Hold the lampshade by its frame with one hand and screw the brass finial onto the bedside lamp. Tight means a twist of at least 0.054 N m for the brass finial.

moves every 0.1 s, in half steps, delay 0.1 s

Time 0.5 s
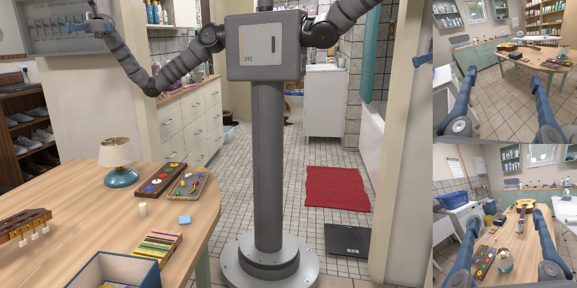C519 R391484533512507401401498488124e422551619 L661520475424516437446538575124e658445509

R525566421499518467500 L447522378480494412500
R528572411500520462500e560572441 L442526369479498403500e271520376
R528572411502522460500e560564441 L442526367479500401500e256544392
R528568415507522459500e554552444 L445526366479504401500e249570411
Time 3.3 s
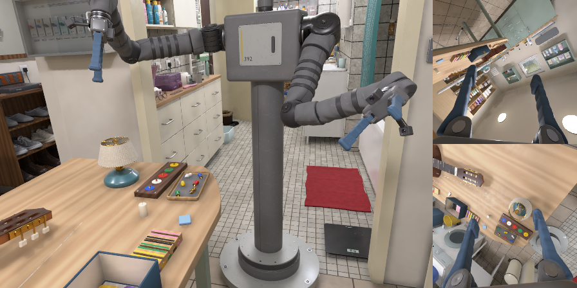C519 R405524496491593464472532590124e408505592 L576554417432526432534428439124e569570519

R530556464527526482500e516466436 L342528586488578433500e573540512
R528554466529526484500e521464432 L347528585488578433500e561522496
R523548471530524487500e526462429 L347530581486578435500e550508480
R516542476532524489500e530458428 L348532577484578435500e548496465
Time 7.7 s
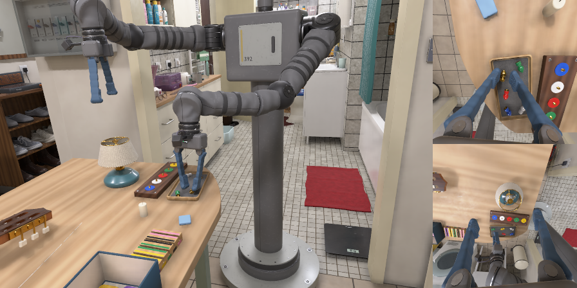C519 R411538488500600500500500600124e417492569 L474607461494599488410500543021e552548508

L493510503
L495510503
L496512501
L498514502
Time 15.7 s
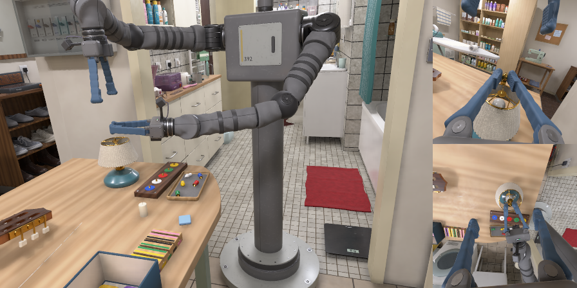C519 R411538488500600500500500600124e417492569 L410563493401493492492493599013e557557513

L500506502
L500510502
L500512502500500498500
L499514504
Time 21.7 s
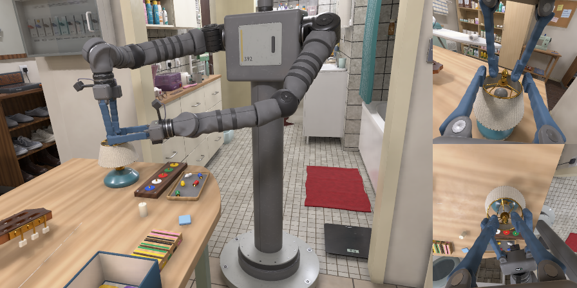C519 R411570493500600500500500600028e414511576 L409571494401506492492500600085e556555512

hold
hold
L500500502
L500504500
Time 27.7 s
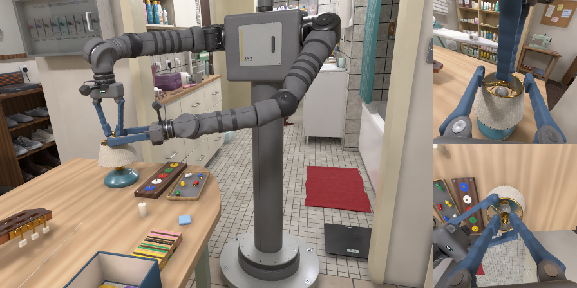C519 R411570494499600500400499508021e413500577 L409572494401506492492500600091e556556512

R500500500500354498500
R500500500500354498500
R500500500500354498500
R500500500500356500500
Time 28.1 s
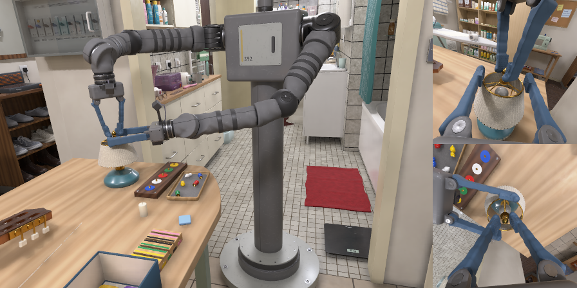C519 R411570494500600500432500427021e413496577 L409572494401506492492500600091e556556512

R500500500500356500500
R500498498498356500500
R500500500500354500500
R500500500500362500500
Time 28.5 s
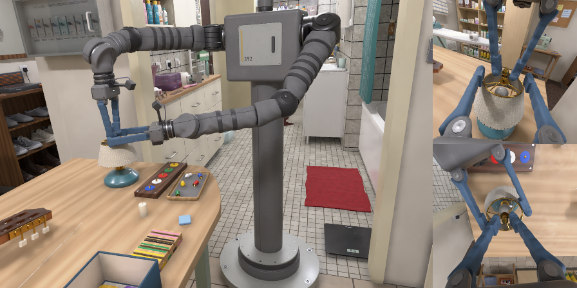C519 R411570494500600499506499400021e413493577 L409572494401506492492500600091e556556512

R500500500500400500500
R500500500500444500500
hold
R500500500500492500500
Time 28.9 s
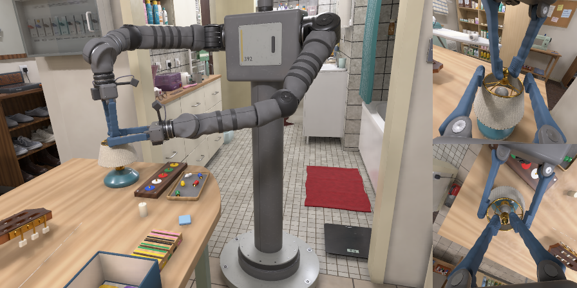C519 R411570494500600499555499417021e413492577 L409572494401506492492500600091e556556512

hold
hold
hold
R500500500502508500491
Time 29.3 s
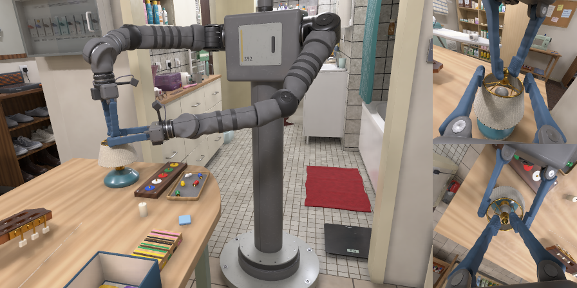C519 R411570494500600499557499418021e413492577 L409572494401506492492500600091e556556512

R500500500502522500500
R500500500502558500500
R500500500500594500500
R500500500500622500500
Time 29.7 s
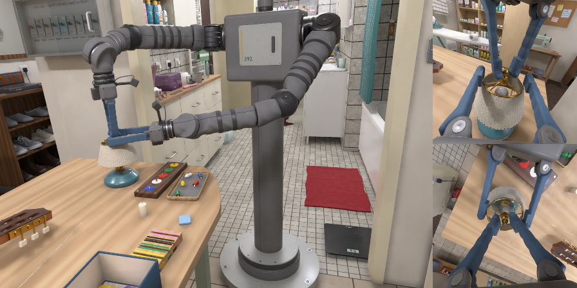C519 R411570494500600500535500406014e414493576 L409572494401506492492500600091e556556512

R498500500500634500500
R498500500500638500500
R498500500500640500497
R500500500500640500500
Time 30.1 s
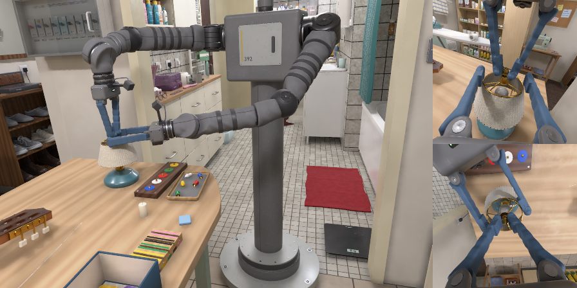C519 R411570493500600500461500408014e413495576 L409572494401506492492500600091e556556512

R500500500500640500500e497524506
R500500500500640500500
R500500502500640500500
R500500502500640500500
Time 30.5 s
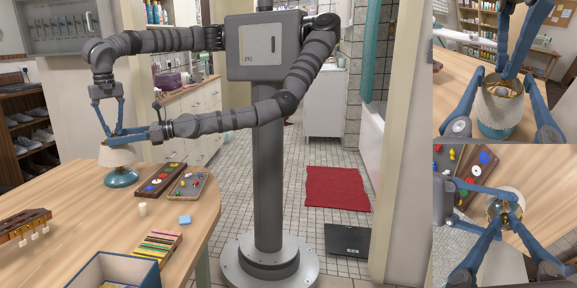C519 R411570493500600500407500462014e413498577 L409572494401506492492500600091e556556512

R500500502500640500500
R500500500500640500500
R500500500500640500500
R500500500500640500500
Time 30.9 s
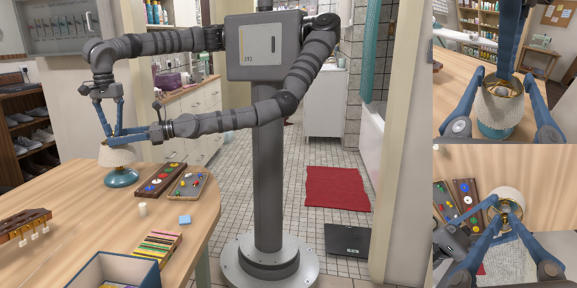C519 R411570493500600499407500538014e413501577 L409572494401506492492500600091e556556512

R500500502500640500500
R500500502502640500500
R502500500502640500500
R502500500502640500500
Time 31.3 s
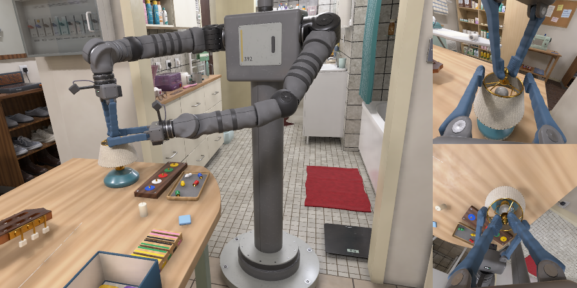C519 R411570493500600500461500592014e413504577 L409572494401506492492500600091e556556512

R502500500500640500500
R502500500500640500500
R502500500500640500500
R502500500500640500500
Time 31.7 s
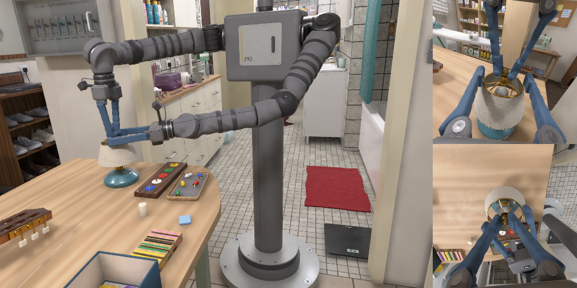C519 R411570494499600500528500596014e413507577 L409572494401506492492500600091e556556512

R502500500500640500500
R500500500500640500500
R500500500500640498500
R500500500500640498500e509532493
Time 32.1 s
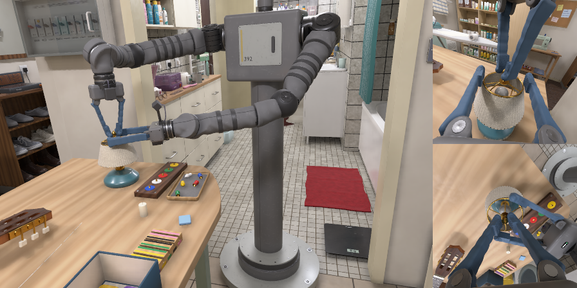C519 R411570494499600500592500540014e414511577 L409572494401506492492500600091e556556512

R500500500500634500500
R500500500500598500500
hold
R500500500500522500500
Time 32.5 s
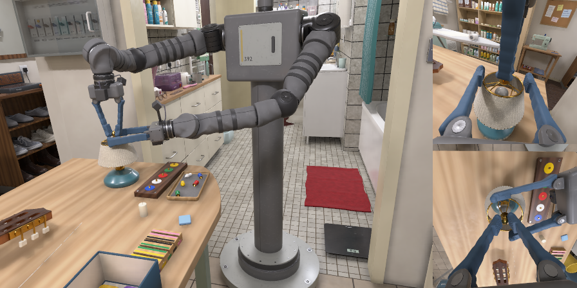C519 R411570494500600500598500481014e415516576 L409572494401506492492500600091e556556512

hold
hold
hold
R500500498500492500507
R500500498500478500500
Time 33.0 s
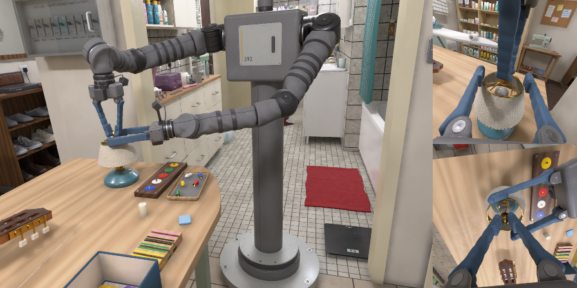C519 R411570494500600500598500479014e415516576 L409572494401506492492500600091e556556512

R500500498500442500500
R500500500500406500500
R500500502500378500500
R500500502500366500500
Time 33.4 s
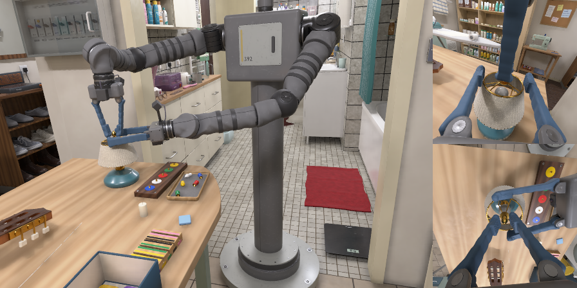C519 R411570493500600500599500512021e415513576 L409572494401506492492500600091e556556512

R500500500500360498500
R498500500500360498500
R498500500500360500500
R498500500498360500500
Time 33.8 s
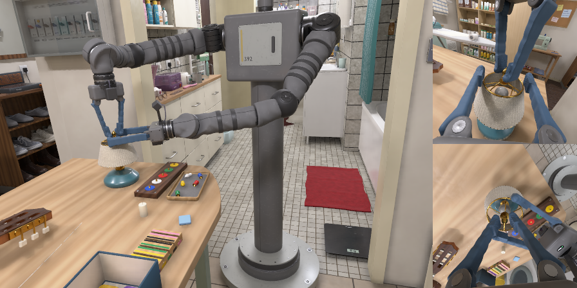C519 R411570494500600500563500578021e414509577 L409572494401506492492500600091e556556512

R500500500500358500500
R500500500500358500500
R500500500500358500500
R500500500500360500500
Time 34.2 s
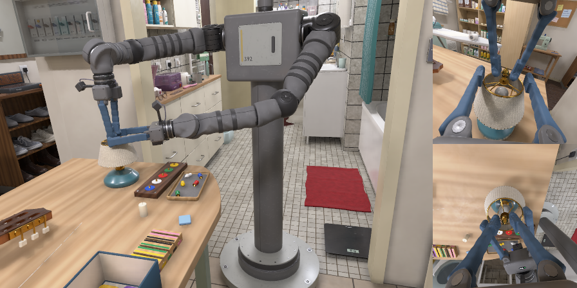C519 R411570494500600500489500599021e413505577 L409572494401506492492500600091e556556512

R500500500500360500500
R500500500500360500500
R500500500500358498500
R500500500500358498500
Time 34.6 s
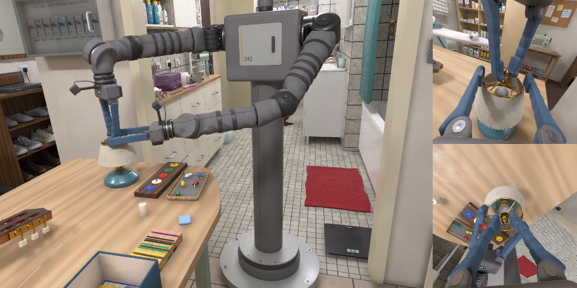C519 R411570494499600500422499562021e413501577 L409572494401506492492500600091e556556512

R500500500500358498500
R500500500498360500500
R500500500498360500500
R500500500498360500500
